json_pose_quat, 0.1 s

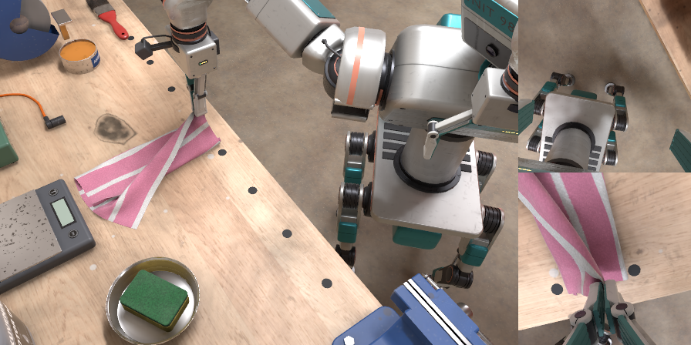R 320 -584 77, 0 0 -100, -74 -67 0, 2. L 434 -64 163, -8 0 -100, 0 -100 0, 144. Camera 1000 -321 765, -61 -12 -78, -20 98 1
{"right": {"position": [0.320, -0.584, 0.077], "rotation": [0.001, -0.915, 0.403, 0.002], "gripper": 0.002}, "left": {"position": [0.434, -0.064, 0.163], "rotation": [0.002, 0.999, 0.001, -0.041], "gripper": 0.144}}

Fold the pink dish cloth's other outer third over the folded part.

{"right": {"position": [0.304, -0.596, 0.047], "rotation": [-0.001, -0.917, 0.399, 0.002], "gripper": 0.000}}
